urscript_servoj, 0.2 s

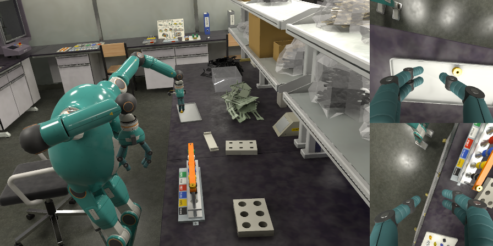R joints 81 104 -50 113 112 -100 3, 359 -398 1101, 0 0 -100, 85 53 0, 42, tips 0 -30 146, 12 29 146, -12 29 147. L joints 48 109 -79 77 -58 57 81, 283 692 866, 0 0 -100, -32 95 0, 31, tips 0 24 145, 12 -24 147, -12 -23 146. Torso joints 471. Base. Camera 764 -1328 1702, -20 89 -42, 98 19 -8
servoj([1.4068, 1.8119, -0.8696, 1.9807, 1.9470, -1.7366, 0.0469]) # right
rq_move(170) # right
set_thumb([0.000, -0.030, 0.146]) # right
set_index([0.012, 0.029, 0.146]) # right
set_middle([-0.012, 0.029, 0.147]) # right
servoj([0.8433, 1.9000, -1.3805, 1.3486, -1.0047, 0.9873, 1.4206]) # left
rq_move(193) # left
set_thumb([0.000, 0.024, 0.145]) # left
set_index([0.012, -0.024, 0.147]) # left
set_middle([-0.012, -0.023, 0.146]) # left
set_torso([0.471])
set_base([0.000, 0.000, 0.0000])

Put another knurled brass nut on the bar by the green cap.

set_thumb([0.000, -0.029, 0.145]) # right
servoj([0.8018, 1.8030, -1.4029, 1.0829, -0.8873, 1.0332, 1.3247]) # left
